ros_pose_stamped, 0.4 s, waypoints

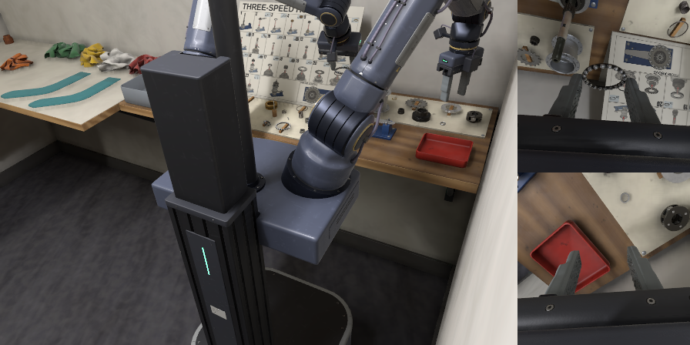R 473 -370 977, 0 0 -100, 84 -54 0, 53. L 428 -67 1037, 50 6 -87, -10 99 1, 49. Base. Camera -661 -476 1501, 67 46 -58, 51 -86 -9
right_pose: {position: {x: 0.4732, y: -0.3699, z: 0.9774}, orientation: {x: -0.877, y: -0.480, z: 0.000, w: 0.001}}
right_gripper: {position: 0.0529}
left_pose: {position: {x: 0.4278, y: -0.0674, z: 1.0369}, orientation: {x: -0.050, y: 0.965, z: 0.016, w: 0.257}}
left_gripper: {position: 0.0488}
base: {forward: 0.0000, left: 0.0000, turn_left: 0.000}

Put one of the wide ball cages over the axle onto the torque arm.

right_pose: {position: {x: 0.4731, y: -0.3700, z: 0.9773}, orientation: {x: -0.877, y: -0.480, z: 0.000, w: 0.001}}
left_pose: {position: {x: 0.4232, y: -0.1202, z: 1.0411}, orientation: {x: -0.001, y: 0.966, z: 0.002, w: 0.260}}
left_gripper: {position: 0.0389}
base: {forward: 0.0001, left: 0.0000, turn_left: 0.000}
